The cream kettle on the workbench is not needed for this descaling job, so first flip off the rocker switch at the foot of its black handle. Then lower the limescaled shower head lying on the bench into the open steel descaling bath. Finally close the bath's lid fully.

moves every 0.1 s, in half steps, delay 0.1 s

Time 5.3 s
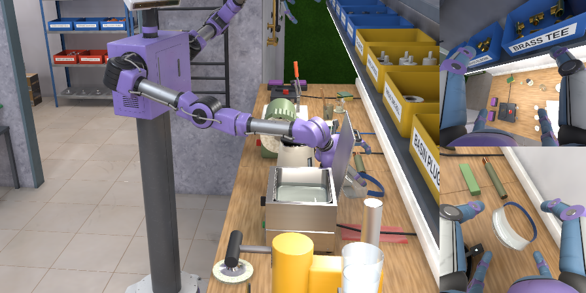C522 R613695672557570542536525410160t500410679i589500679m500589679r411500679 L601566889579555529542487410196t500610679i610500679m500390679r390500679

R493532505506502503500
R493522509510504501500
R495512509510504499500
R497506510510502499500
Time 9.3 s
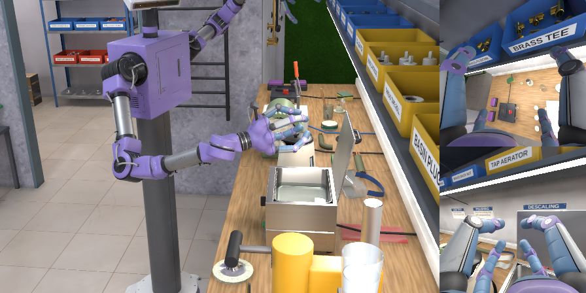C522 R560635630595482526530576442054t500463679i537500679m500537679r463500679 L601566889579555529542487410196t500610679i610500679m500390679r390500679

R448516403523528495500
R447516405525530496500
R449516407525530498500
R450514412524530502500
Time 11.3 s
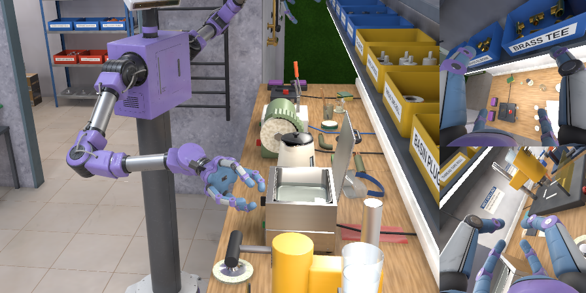C522 R516665566564515424508597525055t500463679i537500679m500537679r463500679 L601566889579555529542487410196t500610679i610500679m500390679r390500679

R486536488532520505500
R490534486534520505500
R490532486534518505500
R492530489533518507500
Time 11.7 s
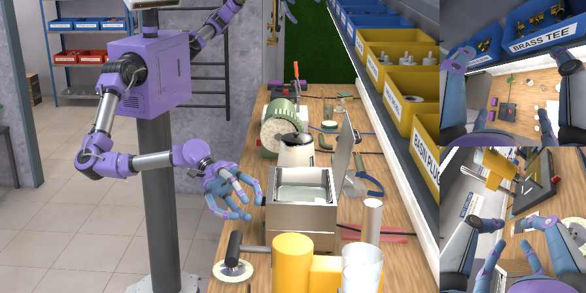C522 R513673563552535422510588546055t500463679i537500679m500537679r463500679 L601566889579555529542487410196t500610679i610500679m500390679r390500679

R490530488533518507500
R492528487535516507500
R492526487535514507500
R492524489535514507500
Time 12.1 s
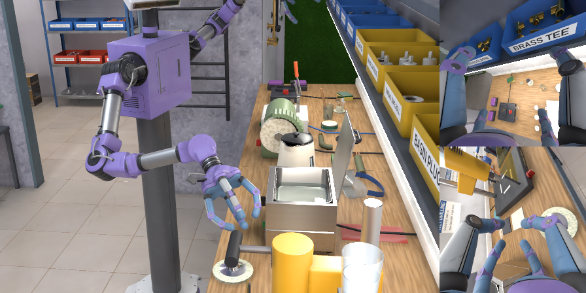C522 R511680561542554427512576563055t500463679i537500679m500537679r463500679 L601566889579555529542487410196t500610679i610500679m500390679r390500679

R490524488535514507500
R490522488535514507500
R488522488535514507500
R488522488535514507500
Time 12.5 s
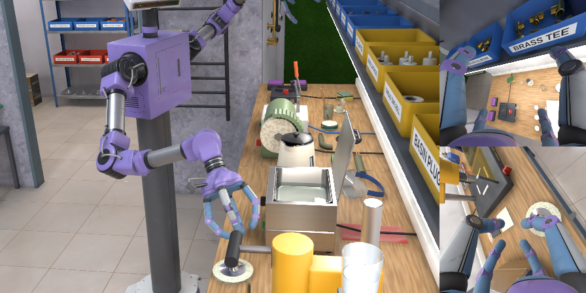C522 R508686559531576442517555582055t500463679i537500679m500537679r463500679 L601566889579555529542487410196t500610679i610500679m500390679r390500679

R486520488535514507500
R485518492533512507500
R487514494530510504500
R492510499522508503500
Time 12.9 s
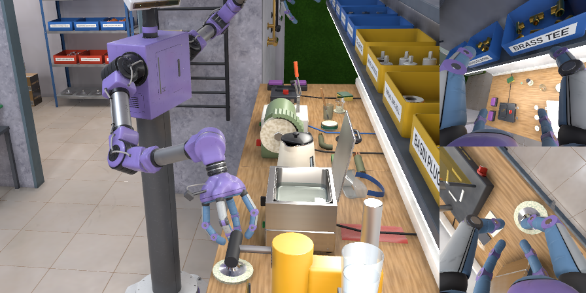C522 R505691558522589461523534591055t500463679i537500679m500537679r463500679 L601566889579555529542487410196t500610679i610500679m500390679r390500679

R496506499514504502500
hold
hold
hold
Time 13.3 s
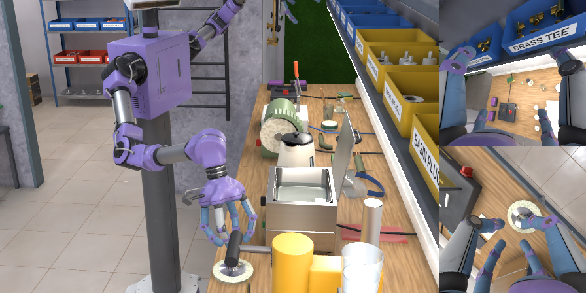C522 R504692558520593469525526593055t500463679i537500679m500537679r463500679 L601566889579555529542487410196t500610679i610500679m500390679r390500679

R500510500t500505500i495500500m500495500r505500500
R500524498
R503542496t500505500i495500500m500495500r505500500
R503552496t500505500i495500500m500495500r505500500
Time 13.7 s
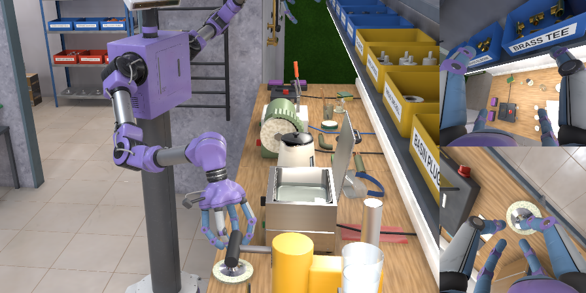C522 R504696557520593469525526593047t500467679i533500679m500533679r467500679 L601566889579555529542487410196t500610679i610500679m500390679r390500679

R500552498t500505500i495500500m500495500r505500500
R500544498t500505500i495500500m500495500r505500500
R500532500t500505500i495500500m500495500r505500500
R500520500t500505500i495500500m500495500r505500500
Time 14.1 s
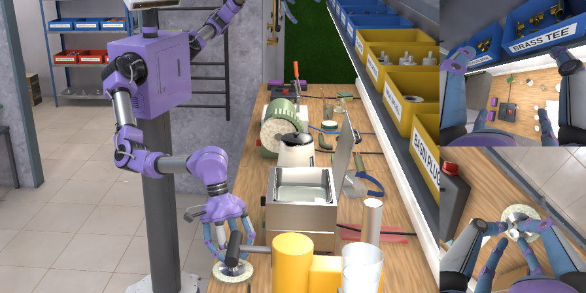C522 R505706557520593469525526593035t500473679i528500679m500528679r472500679 L601566889579555529542487410196t500610679i610500679m500390679r390500679

R500510500t500505500i494500500m500494500r505500500
Rt500505500i494500500m500494500r505500500
Rt500506500i499500500m500494500r505500500
Rt500501500m500494500r506500500
